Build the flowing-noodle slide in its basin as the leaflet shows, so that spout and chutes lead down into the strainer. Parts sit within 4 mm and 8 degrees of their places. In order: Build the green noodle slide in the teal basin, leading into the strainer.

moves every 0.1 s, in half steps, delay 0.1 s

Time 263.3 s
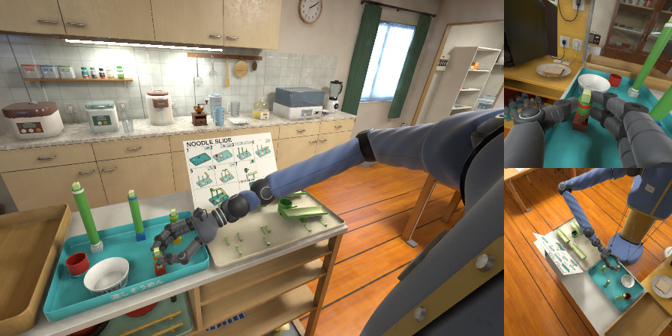C526 R440631372418531452446488583017t500473676i515512678m485513679e610566443

R499508498
R501508497
R500508496
R498508496
R499508498
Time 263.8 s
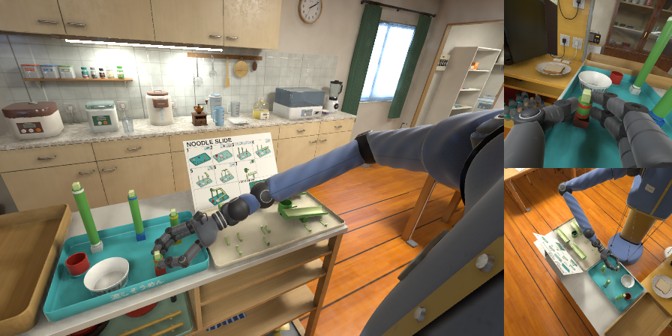C526 R440634372418531452446488583017t500473676i515512678m485513679e609567443

R499506498
Rt500520492i500487494m500481492
R499498498t500524491i500485493m500479491
Rt500525490i500484493m500478490
hold
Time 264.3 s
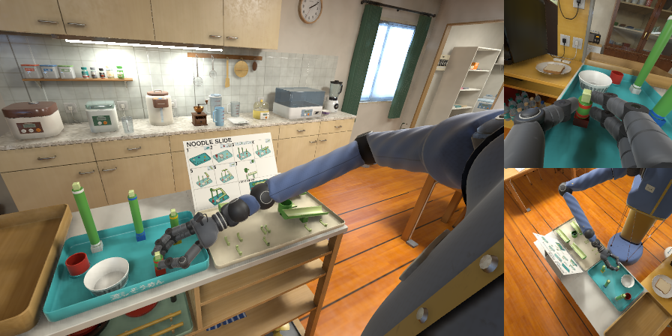C526 R440634372418531452446488583016t500474676i515512677m485512679e609568443

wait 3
Rt500523491i500485493m500480491
Rt500510497i500493498m500491497
Rt500499500i500501500m500501500
Rt500498500i500502500m500502500
Rt500497500i500503500m500503500
Rt500497500i500504500m500503500
Rt500491500i500516500m500515499
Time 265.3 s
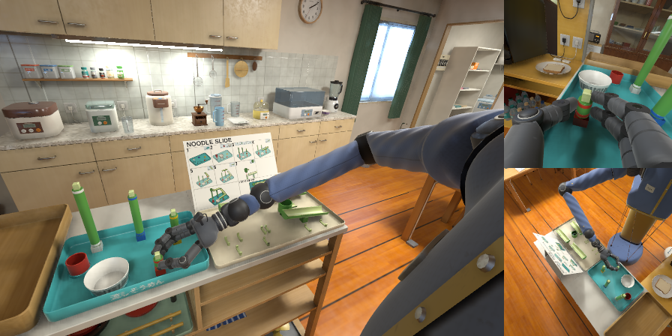C526 R440634372418531452446488583022t500470677i515514678m485515679e609568443

Rt500483500i500525500m500522499
Rt500487500i500520500m500520499
Rt500495500
Rt500503500
Rt500504500
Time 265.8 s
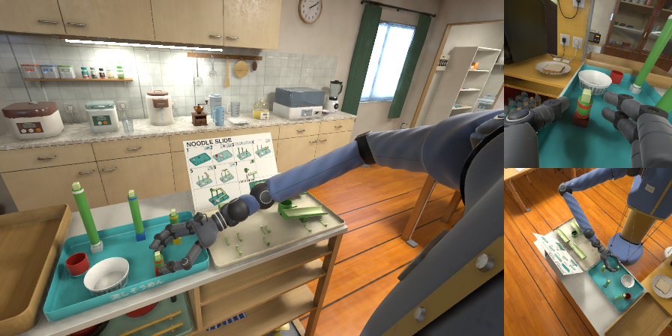C526 R440634372418531452446488583059t500456677i515538678m485538678e609568443

R501496497
R512490504
R526478511502500499500
R540454522502500495500
R547430530504500490500
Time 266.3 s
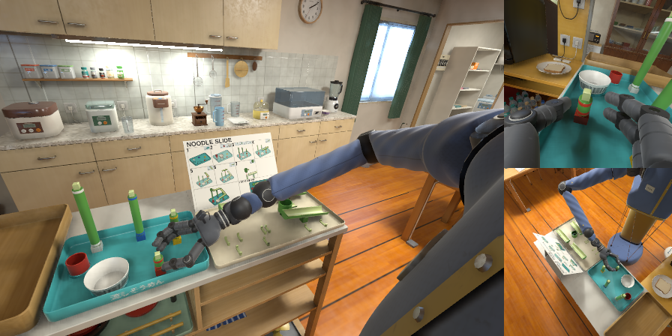C526 R444631374418532452446488583056t500460677i515538678m485539678e616563443

R552422541508500484500e557416511
R556426550510502478500
R562442561512502471500
R570462568516502465500
R575478575517502463500e535426501
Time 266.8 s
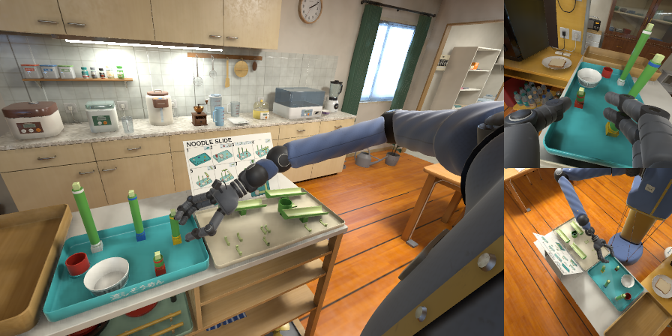C526 R461614389425551458446491584056t500460677i515538678m485539678e630542444

R578488578517502463500
R580494577515502463500
R581496579515504463500
R581496579516504465500e511460500
R581498579516504465500e506464500
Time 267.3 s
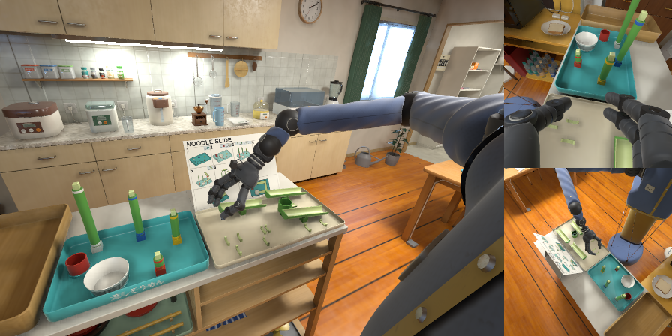C526 R483613412445578469447496585056t500460677i515538678m485539678e639528443

R578500578515504468500e504472500
R578502578516506470500e506476500
R581504579514506470500e507484495
R582504578513504473500e510484498
R580506577513504475500
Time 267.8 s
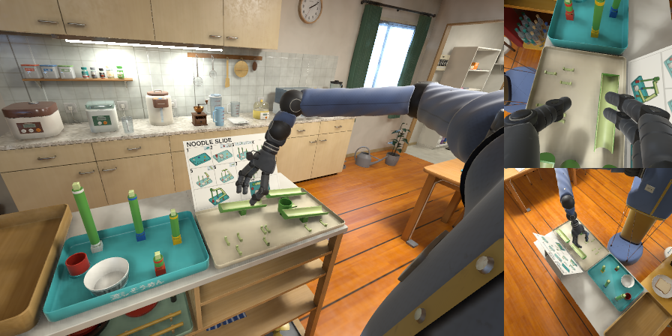C526 R506615435466592482450499587056t500460677i515538678m485539678e643522442

R580508577512506476500
R580508577510506478500
R577508576509506481500
R572508570508504484500e515494494
R562510561506504489500e517496495
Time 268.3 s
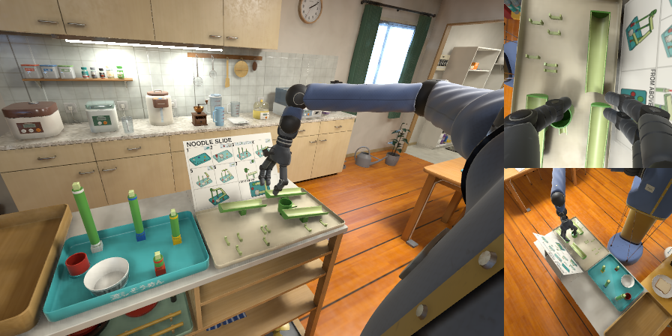C526 R529619457483598491455500589056t500460677i515538678m485539678e648521440

R548512547505504491500e514502496
R535516531
R520514516
R507508506
R499504498
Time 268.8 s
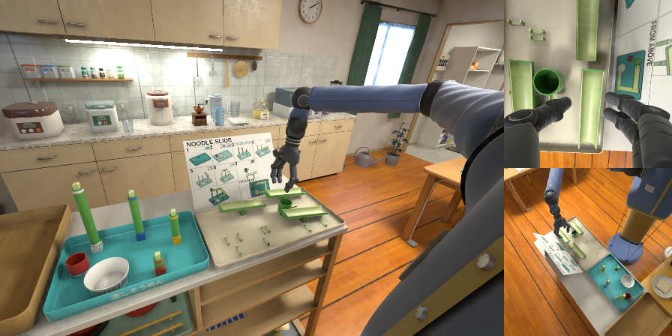C526 R539623467487599494456500590056t500460677i515538678m485539678e651522438

R498502496
hold
hold
hold
R499516503
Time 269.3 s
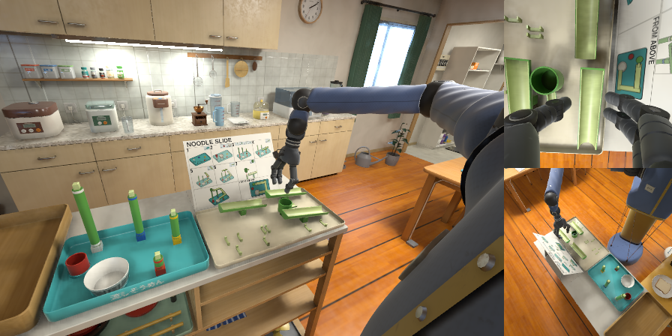C526 R539624467488599494456500590056t500460677i515538678m485539678e650522438

R496536506
R496542506
R499536503
R501526497
R500514496
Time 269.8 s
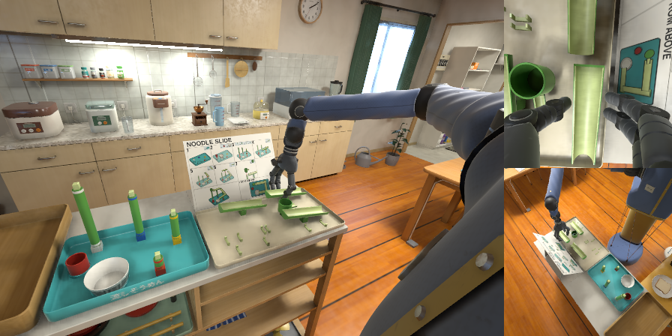C526 R538634469488599494456500590056t500460677i515538678m485539678e648525439

R500506496
hold
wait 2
Rt500505500i500495500m500495500
hold
Rt500505500m500495500
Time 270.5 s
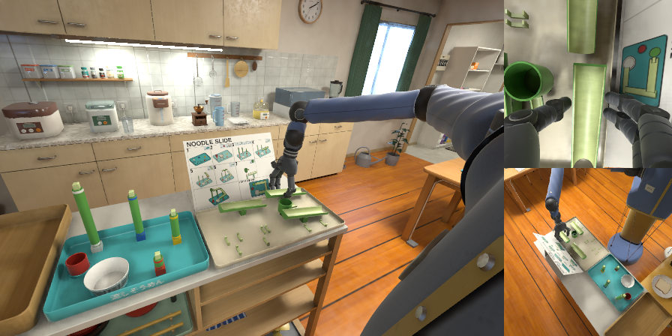C526 R538635468488599494456500590052t500462677i515536678m485537678e648525439

Rt500505500i500496500m500495500
Rt500505500i500496500m500495500
Rt500505500i500496500m500495500
Rt500505500i500496500m500495500
Rt500501500i500500501m500499500
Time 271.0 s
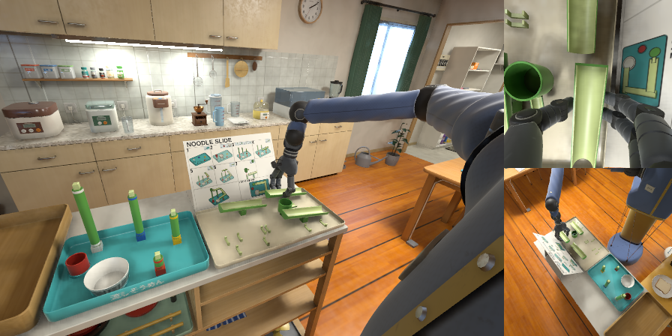C526 R538635468488599494456500590039t500469677i515531678m485530679e648525439

Rt500508498i500495499m500494499
Rt500515495i500489497m500489497
Rt500520493i500485495m500484495
hold
R498484496t500520494i500484496m500483495
R498462494500498500500i500485496
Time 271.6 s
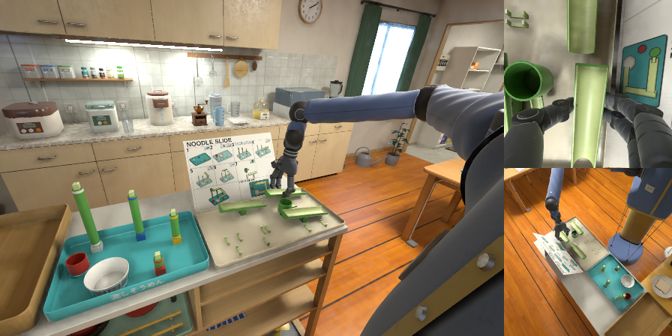C526 R538635468488599494456500590036t500471676i515530677m485529678e648525439

R483446479502484499500
R460438456506464498500t500519493e470480512
R437438437508446499500e451476518
R426446427509434496500e435480527
R424456421509428496500e424482525
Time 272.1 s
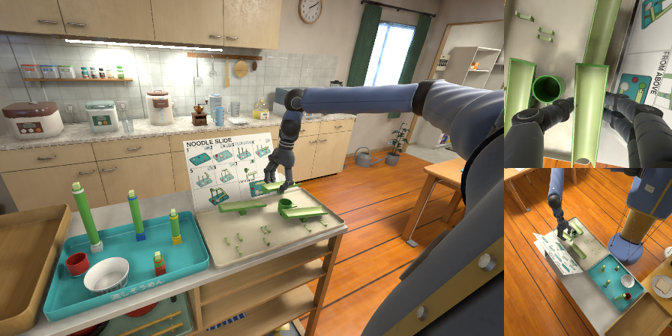C526 R528621458489599496430496571036t500471676i515530678m485529678e639520443

R423464419509426496500
R425466419508426494500
R421462418507426495500
R420468416504426494500e391472519
R420470416504426494500e391458515
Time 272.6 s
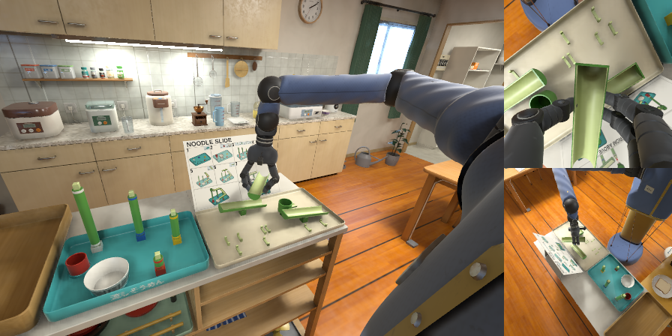C526 R507612437495600499400496507036t500471676i515530678m485529678e613513450

R420470416504426494500e386454508
R422472417504426494500e386460502
R424472421502428495500e390458496
R428474422501432493500e388464490
R429474423501434493500e388436480
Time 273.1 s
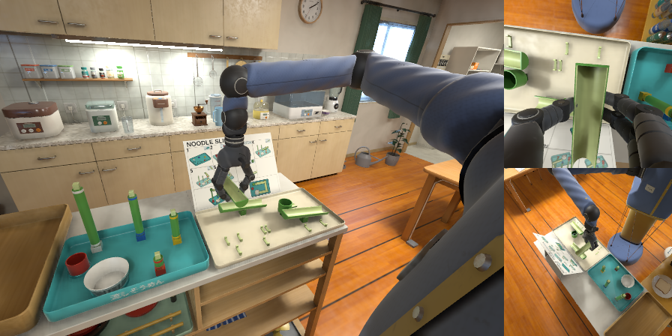C526 R485605415501600501420502440036t500471676i515530678m485529678e579500449

R429478423500432494500e385404463
R427478424500432494500e388420460
R427486422499430492500e390462464
R424496421497428493500e385482459
R424508421497428493500e386490454
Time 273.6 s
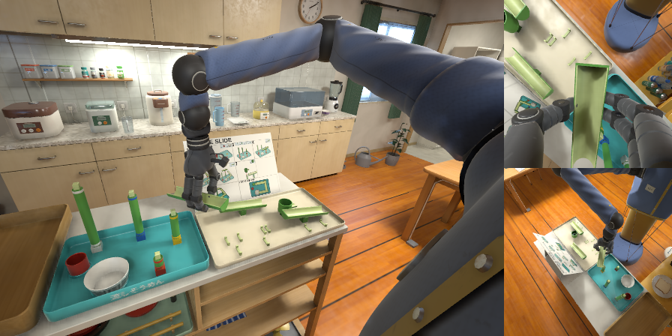C526 R465601394507600504476506403036t500471676i515530678m485529678e546483438

R427516422497428493500e384488446
R432520426494432492500e392460432
R441520436495440493500e405438423
R456520451498458496500e430464442
R472516468497478499500e458498472
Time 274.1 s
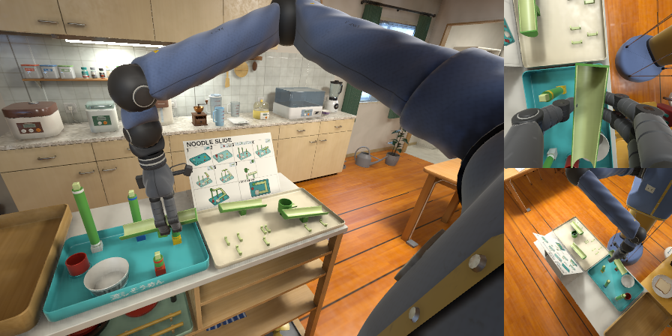C526 R446606375513599507538501407036t500471676i515530678m485529678e517472420

R488514486498490501500e482512492
R496510495
R500506496
R500500496
hold
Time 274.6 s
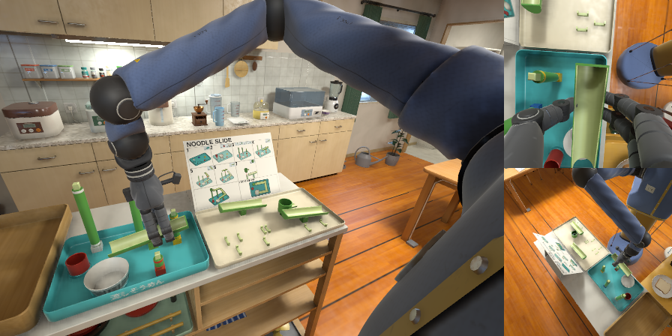C526 R444610372512599506544500410036t500471676i515530678m485529678e514474419

hold
hold
hold
R501500497
R502506499
R502508499498500501500
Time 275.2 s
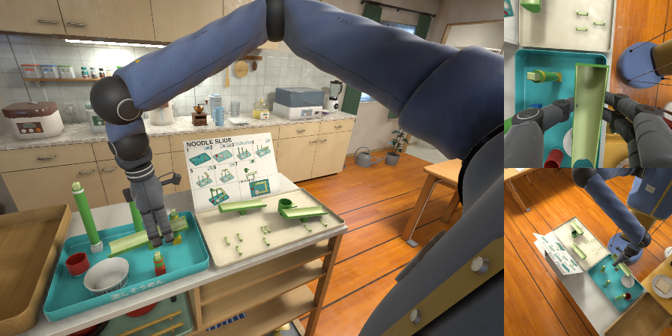C526 R444611372512599506544500410036t500471676i515530678m485529678e514475419

R502508499
R504508500500498500500
R504508498499498498500
R502508499
R502508499498500501500
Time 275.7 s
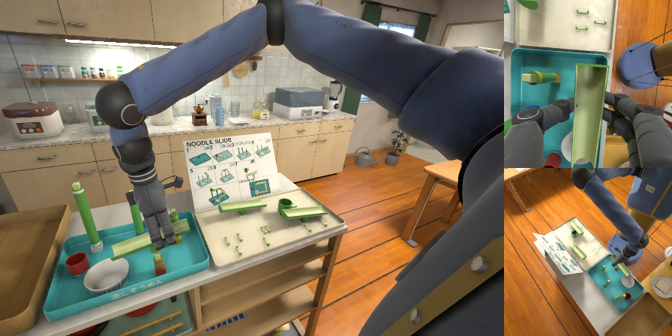C526 R445614373513599505545499411036t500471676i515530678m485529678e515477420

R502508499
R504508498
R504508498500498500500
R501508497
R499508498
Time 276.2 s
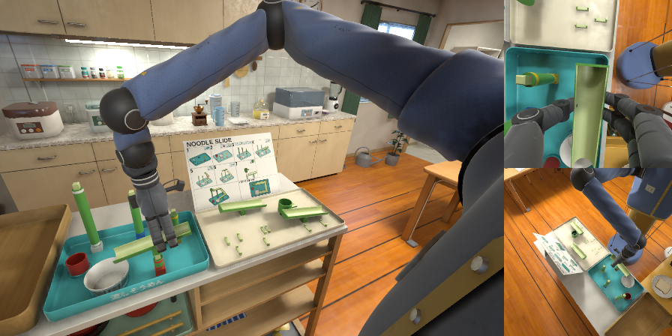C526 R445617373512599504546498411036t500471676i515530678m485529678e515479421

R501508497
R501508497
R501510497
R498508496
R498508496
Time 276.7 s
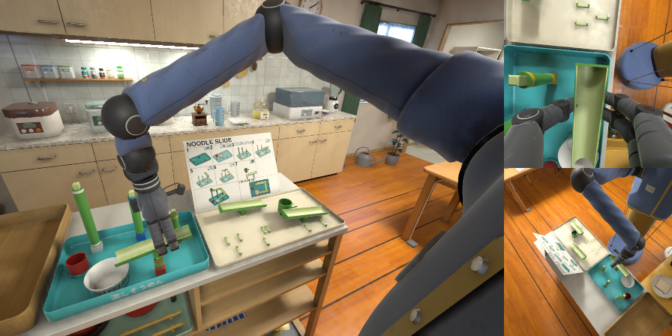C526 R445620374512599504546498411036t500471676i515530678m485529678e514481422

R501508497
R501508497
R501504497
hold
hold
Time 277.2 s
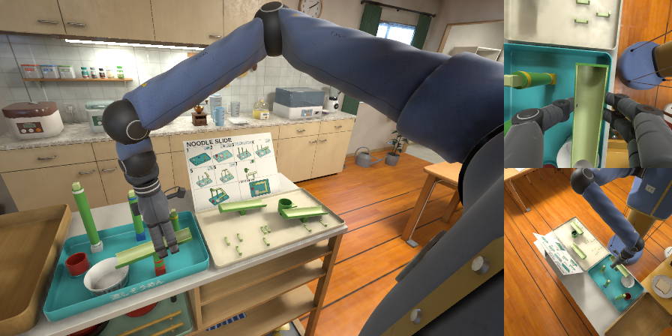C526 R445622374512599504546498411036t500471676i515530678m485529678e514483422

R499498498
hold
hold
hold
R501498497
hold
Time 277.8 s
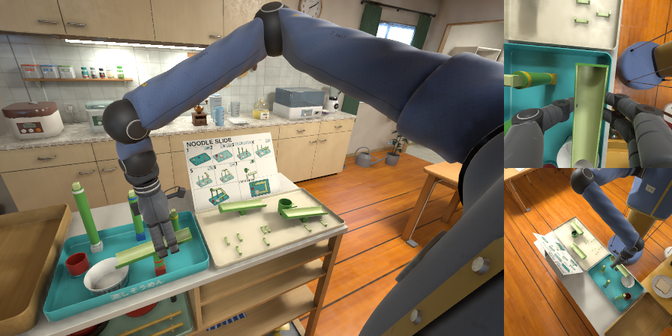C526 R445622374512599504546498411036t500471676i515530678m485529678e514483422

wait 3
Rt500510497i500491498m500490497
R500500496t500501500i500499500m500499500
R500502496t500499500i500501500m500501500
Rt500498500i500503500m500503500
Rt500497500i500504500m500504500
Rt500493500i500507500m500507500
